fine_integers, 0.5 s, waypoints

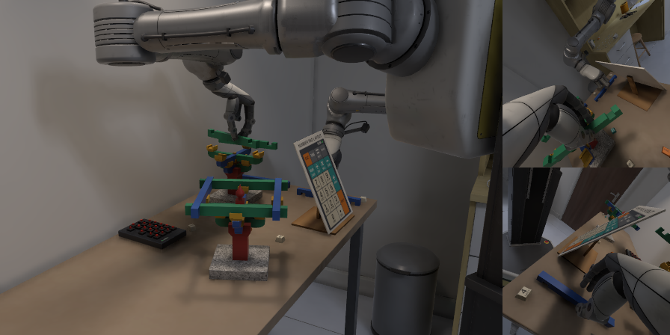R 577 -135 824, 0 0 -100, -50 87 0, 30, tips 15 28 134, 25 73 135, 7 74 135, -11 43 71. L 621 139 1003, 2 2 -100, -19 98 2, 9, tips 16 -38 134, 25 -63 135, 7 -63 136, -11 -46 60. Base. Camera -464 739 1288, 83 -48 -29, -51 -86 0
57687,-13480,82431,8091,-30338,-1,2963,1477,2757,13424,2526,7301,13543,705,7379,13500,-1064,4313,7136,62110,13944,100291,-2986,31096,273,908,1639,-3750,13430,2512,-6296,13535,684,-6260,13568,-1113,-4650,6044,0,0,0

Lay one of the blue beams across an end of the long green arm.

57701,-13530,82414,8050,-30354,4,2981,1491,2743,13426,2577,7357,13616,703,7384,13496,-1061,4296,7183,65185,15363,98053,-7866,30172,382,0,1737,-5245,12936,2381,-5515,13256,610,-5492,13283,-1112,-4658,6047,2,9,0
